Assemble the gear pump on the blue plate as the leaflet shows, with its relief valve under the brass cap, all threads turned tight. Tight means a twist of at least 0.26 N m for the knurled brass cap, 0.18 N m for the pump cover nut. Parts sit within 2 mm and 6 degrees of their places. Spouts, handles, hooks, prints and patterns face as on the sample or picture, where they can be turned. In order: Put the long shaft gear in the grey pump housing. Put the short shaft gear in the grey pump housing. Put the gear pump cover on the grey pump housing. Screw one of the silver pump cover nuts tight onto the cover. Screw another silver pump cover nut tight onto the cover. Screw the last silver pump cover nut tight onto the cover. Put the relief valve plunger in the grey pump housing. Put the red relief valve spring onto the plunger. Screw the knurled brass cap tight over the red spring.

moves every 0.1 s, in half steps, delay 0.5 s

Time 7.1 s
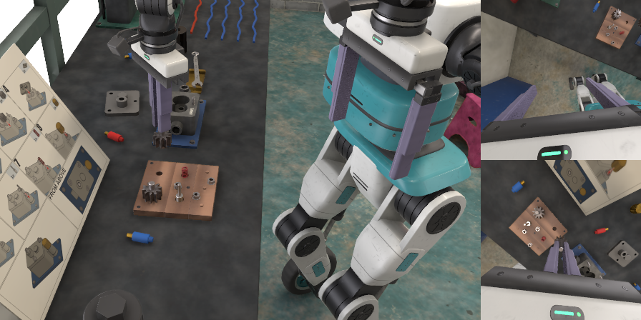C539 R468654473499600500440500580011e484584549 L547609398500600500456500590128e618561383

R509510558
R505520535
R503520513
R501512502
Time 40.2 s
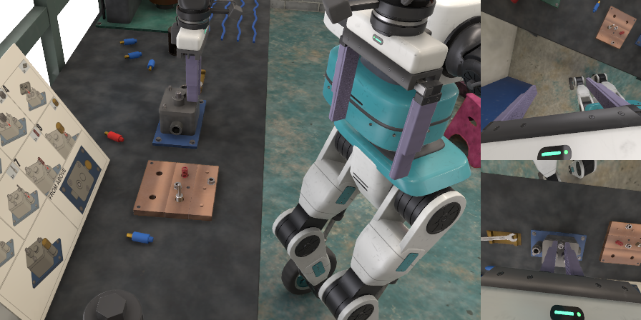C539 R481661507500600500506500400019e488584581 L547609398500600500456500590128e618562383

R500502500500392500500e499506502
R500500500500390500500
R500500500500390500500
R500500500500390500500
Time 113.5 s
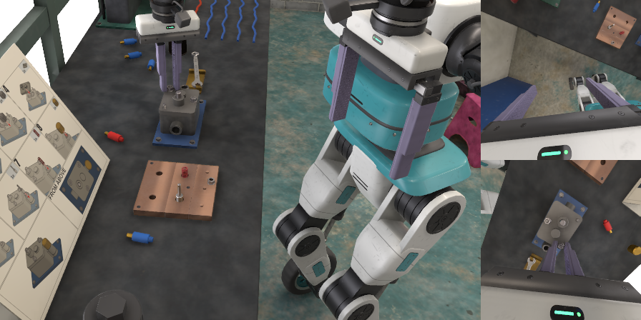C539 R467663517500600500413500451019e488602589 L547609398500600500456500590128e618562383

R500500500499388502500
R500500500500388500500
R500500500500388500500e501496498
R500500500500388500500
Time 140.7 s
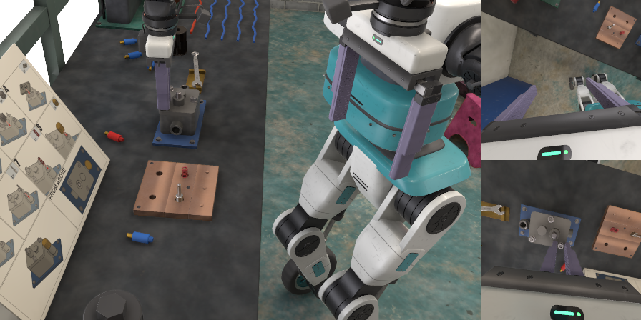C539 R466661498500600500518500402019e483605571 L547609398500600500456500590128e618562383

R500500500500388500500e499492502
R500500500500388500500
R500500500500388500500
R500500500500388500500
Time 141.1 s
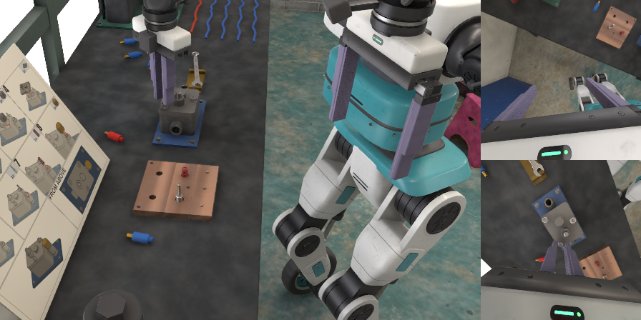C539 R466660498500600500586500449019e483605571 L547609398500600500456500590128e618562383

R500500500500388500500
R500500500500388500500
R500500500500386500500
R500500500500386500500
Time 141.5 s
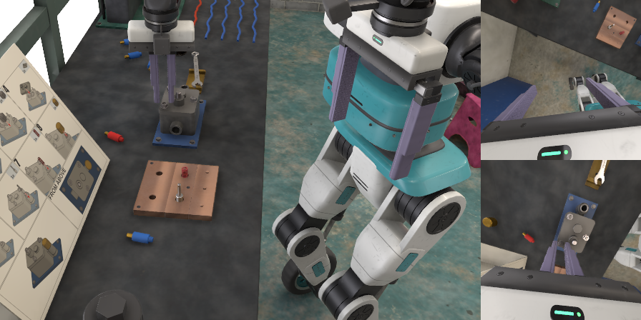C539 R466660498500600500595500532019e483604571 L547609398500600500456500590128e618562383

R500500500500388500500
R500500500502388501500
R500500500502388501500
R500508500500394500500
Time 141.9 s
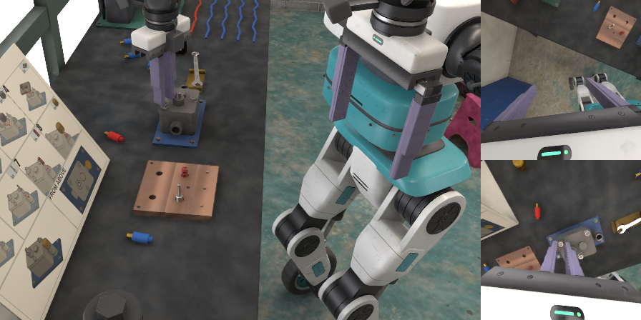C539 R466660498500600500537500593019e483605571 L547609398500600500456500590128e618562383

R500522500500406500500
R500524500500434500481e501502504
R500512500500470500500
hold
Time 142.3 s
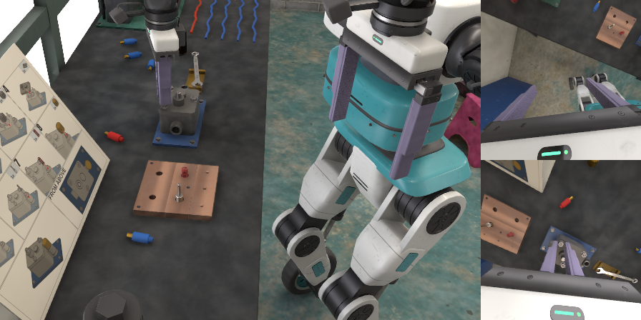C539 R466660498500600500454500589019e483605571 L547609398500600500456500590128e618562383

hold
hold
R500500500
R500500500500526500500
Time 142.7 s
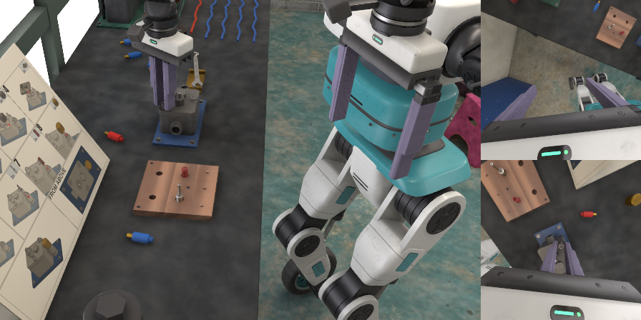C539 R466664498500600500417500556019e483605571 L547609398500600500456500590128e618562383

R500500500500570500500
R500500500500598500500
R500500500500608500500
R500500500500610500500
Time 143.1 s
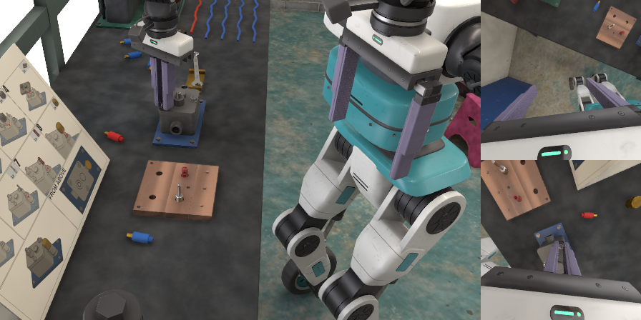C539 R466664498500600500417500556012e483605571 L547609398500600500456500590128e618562383

R500500500500608500500
R500500500500608500500
R500500500500610500500
R500500500500610500500
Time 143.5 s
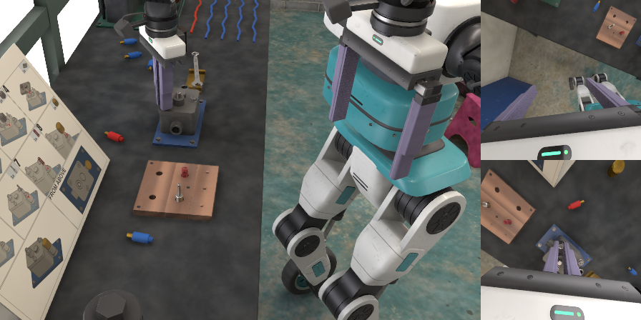C539 R466664498500600500469500595012e483606571 L547609398500600500456500590128e618562383

R500500500500610500500
R500500500500610500500e501496504
R500500500500608500500
R500500500500608500500
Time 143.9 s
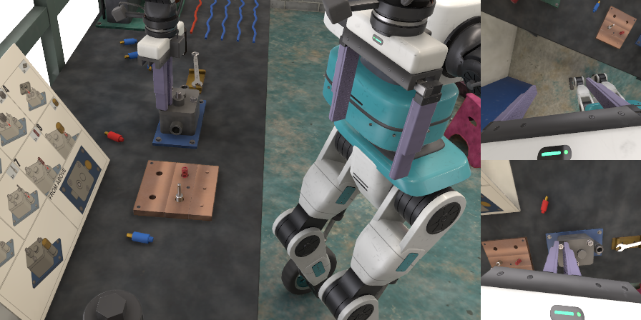C539 R466664498500600500550500587012e483607571 L547609398500600500456500590128e618562383

R500500500500610500500
R500500500500610500500
R500500500500610500500
R500500500500608500500
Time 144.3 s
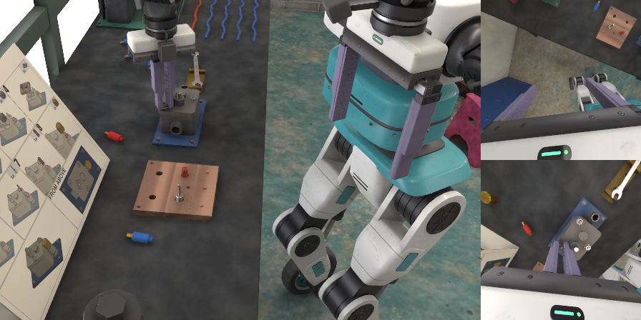C539 R466664498500600500598500521012e483606571 L547609398500600500456500590128e618561383

R500500500500608500500
R500500500500610500500
R500500500500610500500
R500500500500584500500e499492502
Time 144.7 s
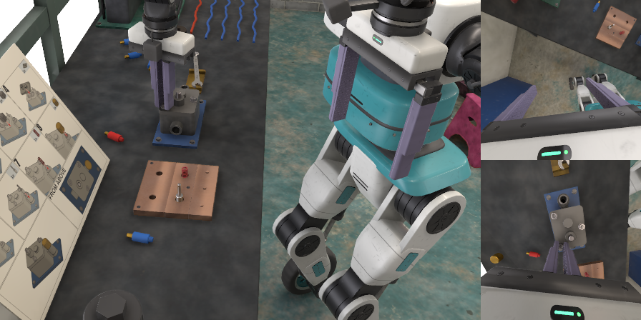C539 R466664498500600500581500441012e483607571 L547609398500600500456500590128e618561383

R500500500500540500500
hold
hold
hold
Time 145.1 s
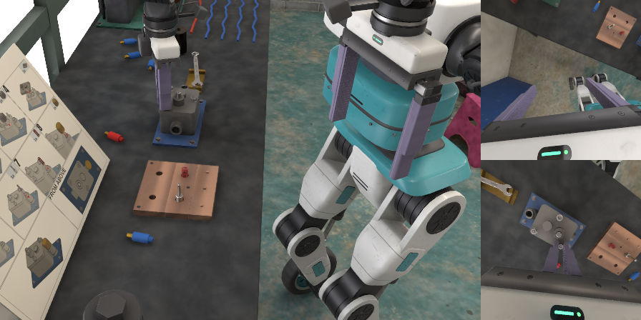C539 R466664498500600500511500401012e483608571 L547609398500600500456500590128e618561383

R500500500500500500510
R500500500500500500507
hold
hold
hold
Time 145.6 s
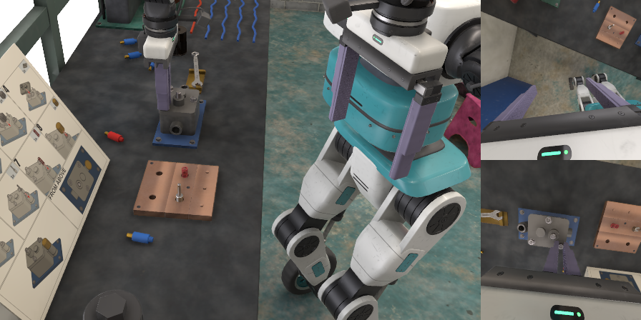C539 R466664498500600500493500400012e483607571 L547609398500600500456500590128e618562383

hold
R500492500500474500500
R500478500500430500500
R500476500500400500500
R500488500500390500500
R500498500500388500500
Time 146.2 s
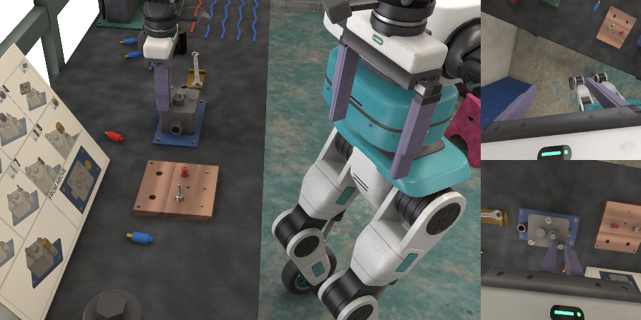C539 R466664498500600500493500400019e483607571 L547609398500600500456500590128e618562383

R500500500500388500500
R500500500500388500500
R500500500500388500500
R500500500500386500500
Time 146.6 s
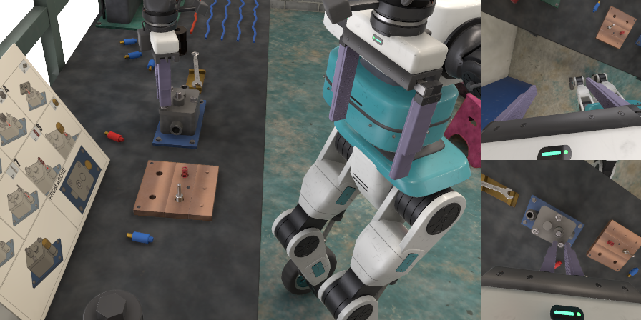C539 R466660498500600500547500412019e483605571 L547609398500600500456500590128e618562383

R500500500500386500500
R500500500500388500500
R500500500500388500500
R500500500500388500500e500494500
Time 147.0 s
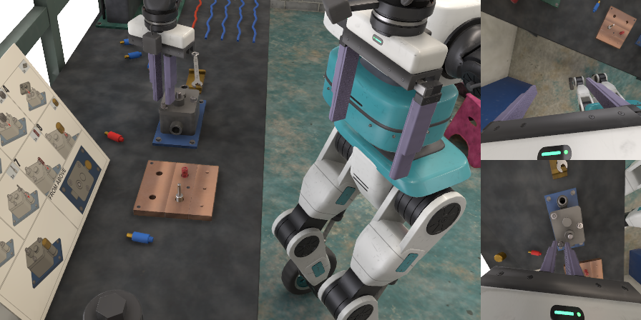C539 R466660499500600500598500478019e483606570 L547609398500600500456500590128e618562383

R500500500500388500500
R498500499500386500500
R498502499500386500500
R500500500500388500500
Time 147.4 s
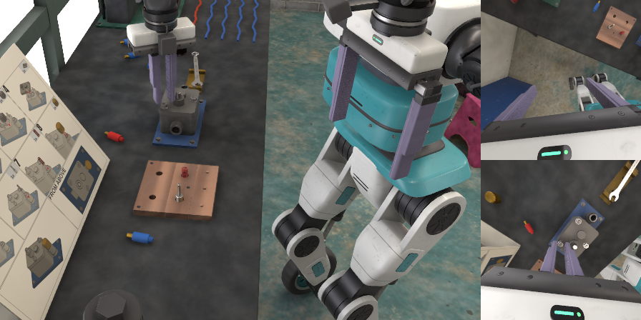C539 R466660498500600500580500560019e483606570 L547609398500600500456500590128e618562383

R500500500500388500500
R500508500500394500500
R500522500500406500500
R500524500500434500481
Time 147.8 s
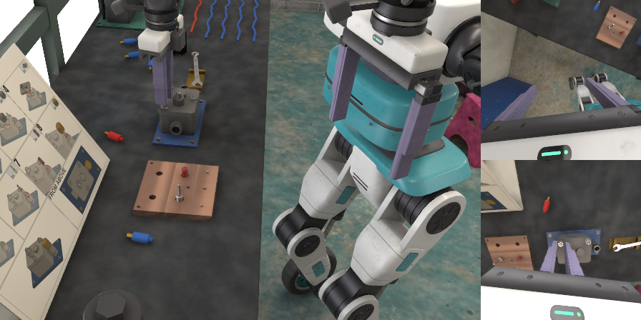C539 R465660498500600500505500600019e483605571 L547609398500600500456500590128e618562383

R500512500500470500500
hold
hold
hold
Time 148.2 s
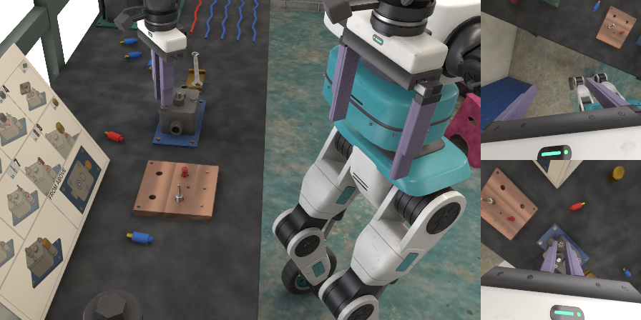C539 R465661498500600500431500572019e483606571 L547609398500600500456500590128e618562383

hold
R500500500502526501500
R500500500502570501500
R500500500500600500500
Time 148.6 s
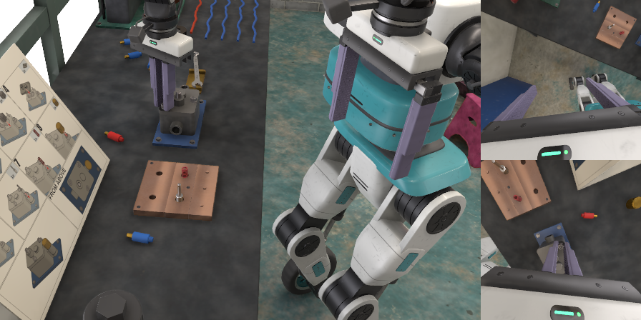C539 R466664498500600500417500555012e483607571 L547609398500600500456500590128e618562383

R500500500500608500500e501494504
R500500500500608500500
R500500500500608500500
R500500500500610500500
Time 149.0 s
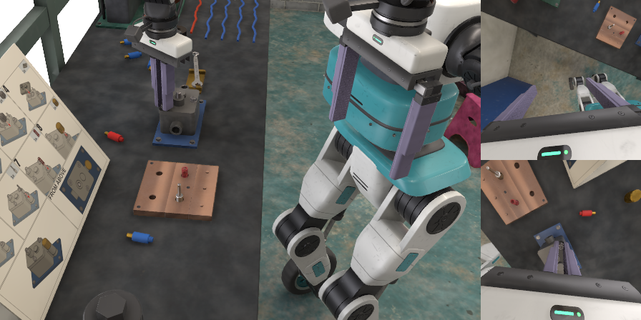C539 R465664498500600500433500574012e483607571 L547609398500600500456500590128e618562383

R500500500500610500500
R500500500500610500500
R500500500500610500500
R501500498500608500500
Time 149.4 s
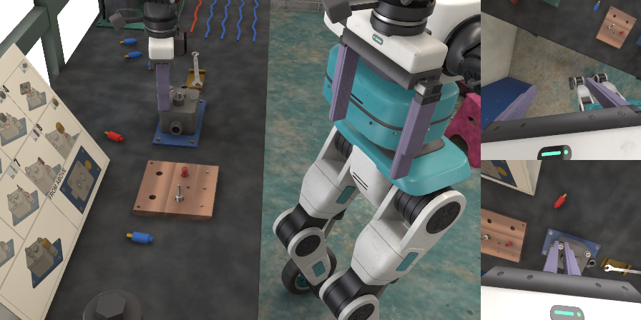C539 R465664498500600500510500600012e483607571 L547609398500600500456500590128e618561383

R501500498500608500500
R501500498500610500500
R501500498500610500500
R501500498500608500500e499494502
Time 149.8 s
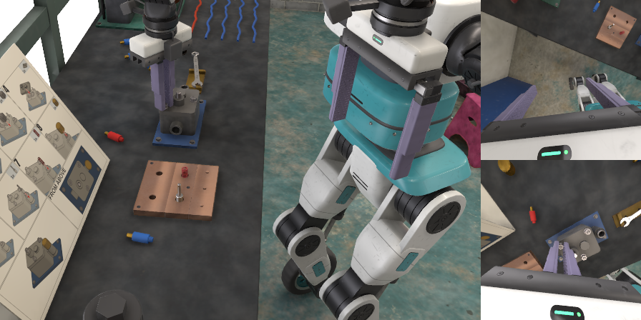C539 R465664499500600500581500559012e483608571 L547609398500600500456500590128e618561383

R501500498500608500500
R498500499500610500500
R498500499500610500500
R498500499500610500500
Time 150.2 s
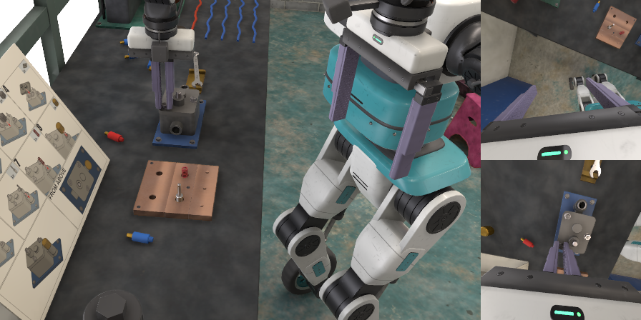C539 R466664499500600500598500479012e483609571 L547609398500600500456500590128e618561383

R498500499500610500500
R498500499500584500500
R498500499500540500500
hold
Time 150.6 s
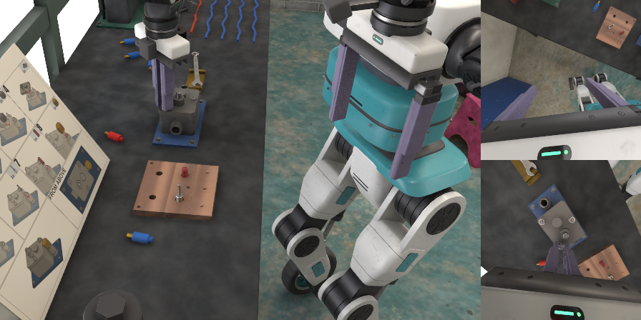C539 R466664498500600500550500414012e483608571 L547609398500600500456500590128e618562383

hold
R498500499500498500510
R498500499500498500507
hold
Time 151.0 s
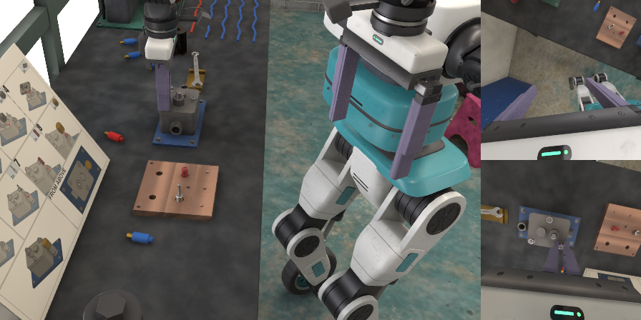C539 R466664498500600500493500400012e483609571 L547609398500600500456500590128e618562383

hold
R500498500500492500500
R502484501500454500500
R502472501500412500500
R500480500500392500500
R500494500500388500500
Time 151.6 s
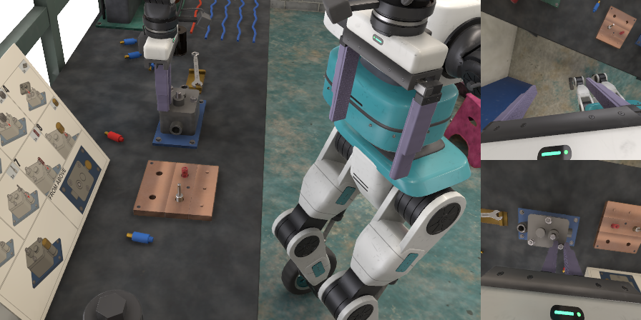C539 R465664498500600500493500400022e483609570 L547609398500600500456500590128e618562383

R500500500500388500500
R500500500500388500500
R500500500500388500500
R500500500500386500500
